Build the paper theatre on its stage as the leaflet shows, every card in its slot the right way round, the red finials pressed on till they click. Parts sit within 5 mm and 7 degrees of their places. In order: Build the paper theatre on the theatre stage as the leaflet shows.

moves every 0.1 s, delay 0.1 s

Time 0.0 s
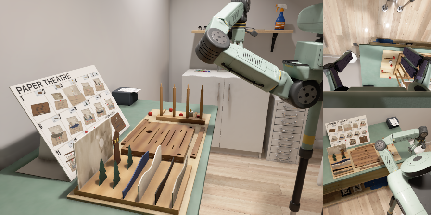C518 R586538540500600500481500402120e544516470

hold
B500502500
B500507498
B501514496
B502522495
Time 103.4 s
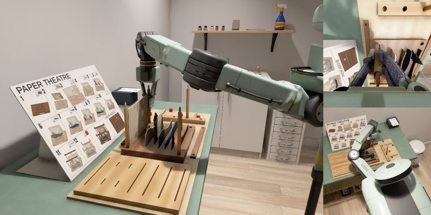C518 R486574489500600500596500473009e528527410

hold
hold
R500500500500500500515
hold
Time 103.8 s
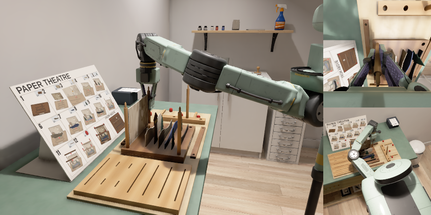C518 R486574489500600500596500473010e528527410

hold
hold
hold
hold
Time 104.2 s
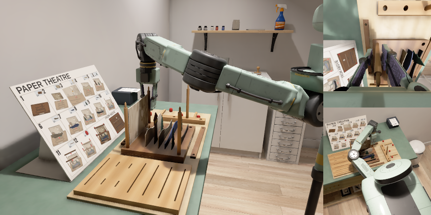C518 R486574489500600500596500473024e528527410

R500495500
R500486500
R500472501
R500459500
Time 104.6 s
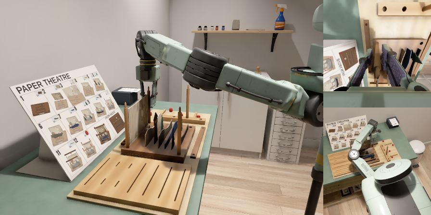C518 R486569490500600500596500473024e528524411

R500450500
R500449500
R505456502
R511469504
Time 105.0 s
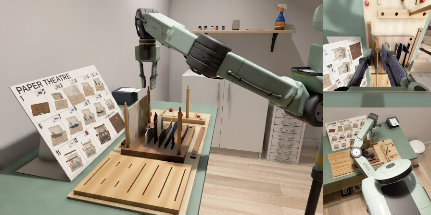C518 R487549490500600500596500473024e531516416

R524484509
R538497514
R548505518
R553507520
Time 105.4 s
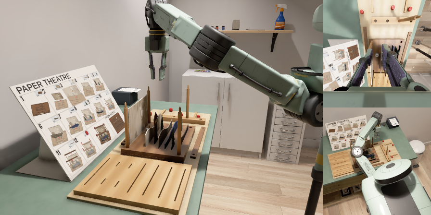C518 R500545495499600500596500473024e533512416

R554508520
R553508519e496505506
R548511517e494509508
R536517513
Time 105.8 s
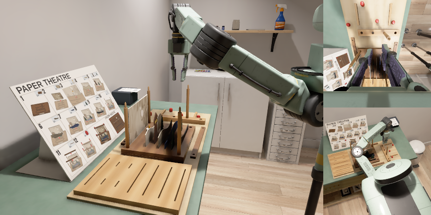C518 R522549504499600500596501473024e533513417

R522529508
R510542504
R503550501
R500547500
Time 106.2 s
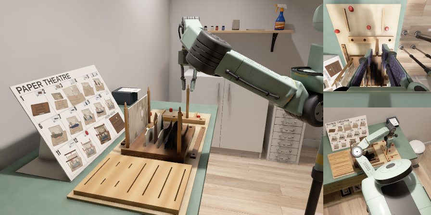C518 R528565506500600500596500473024e530519417

R500536500
R500525500
R500513500
R500505500
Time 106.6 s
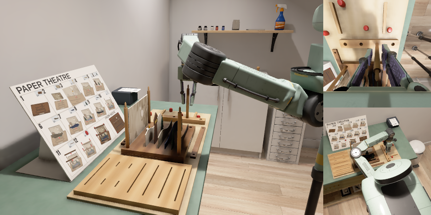C518 R528576506500600500596500473024e528524416

hold
hold
R500500500500500500482
hold
hold
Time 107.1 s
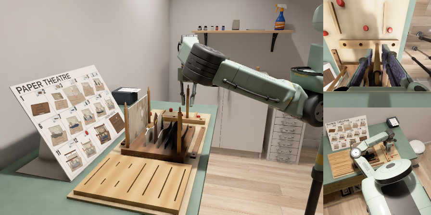C518 R528576506500600500596500473021e528524416

hold
hold
hold
hold
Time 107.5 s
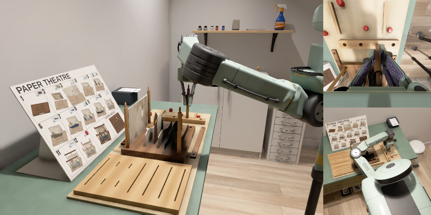C518 R528576506500600500596500473009e528524416

hold
R500496500
R500488500
R500479499
R500472498
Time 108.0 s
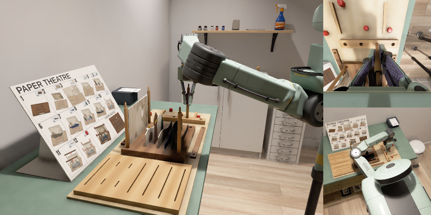C518 R528573506500600500596500473009e529522416

R499474491
R500484480
R499494467
R500501456
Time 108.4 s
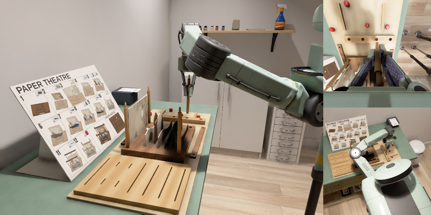C518 R528564500500600500596500473009e531519409

R500504453
R500506457
R500508466
R500510478
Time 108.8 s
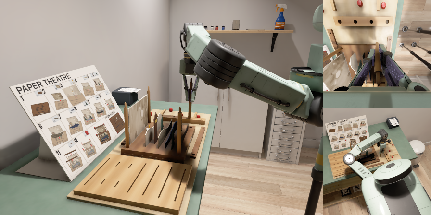C518 R528566482500600501596501473009e535523392

R500508490
hold
R500501500
hold
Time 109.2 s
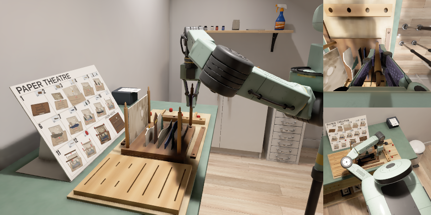C518 R528569478500600500596500473009e536524389

hold
R500504500
R500508500
R500511500
R499510500
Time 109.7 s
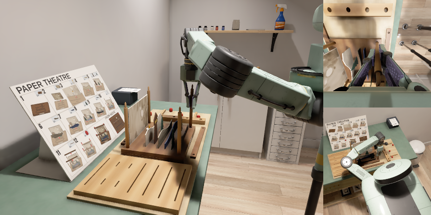C518 R528571478500600500596500473009e536525389

R499509500
R500507500
R500504500
hold
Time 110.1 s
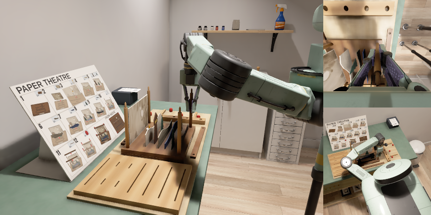C518 R528574478500600500596500473009e535526389

R500501500
hold
R500501500500501500519
hold
hold
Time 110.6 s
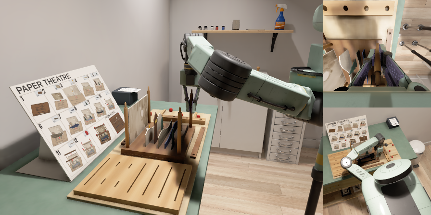C518 R528574478500600500596500472013e535527389

hold
hold
hold
R500498500
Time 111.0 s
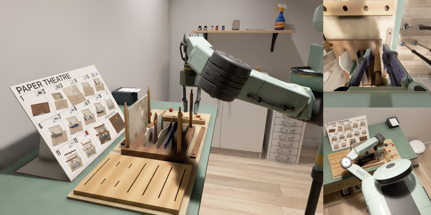C518 R528575478500600500596500472028e535527389

R500491500
R500482500
R500468500
R500457500
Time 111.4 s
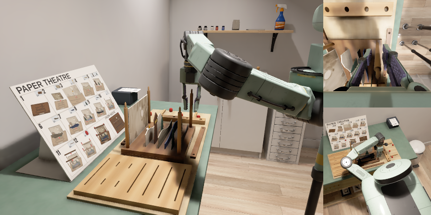C518 R528569478500600500596500472028e536523389

R500453501
R497455502
R489467507
R479481512
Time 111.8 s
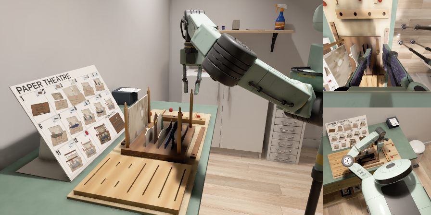C518 R527551478500600500596500472028e538516393

R469501518
R462516522
R459526524
R459530524
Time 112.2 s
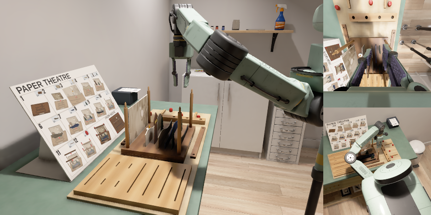C518 R514552486501600500596499472028e533518403

R459532523
R459532523
R460532523
R460532523
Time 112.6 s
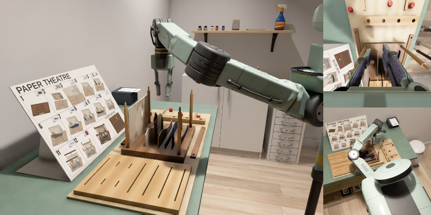C518 R497565495501600500596499472028e527525415

R463534521
R468536519
R477540513
R487541508
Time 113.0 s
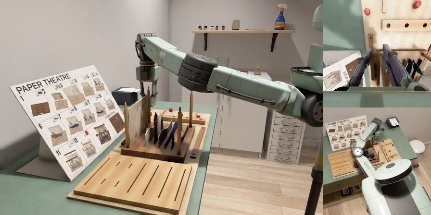C518 R483579503501600500596499472028e524533425

R494532503
R498522501
R499511501
hold
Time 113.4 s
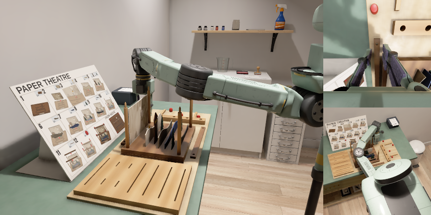C518 R480591504500600500596500472028e523538425

R500500500
hold
hold
R500506500500499500500
R500513500
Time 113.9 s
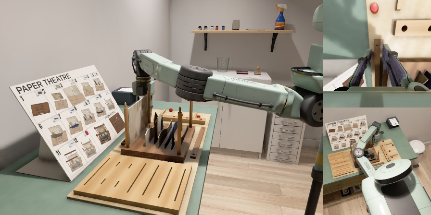C518 R480591504500600500596500472028e523538425

R500515499
R500511500
R500505500
hold
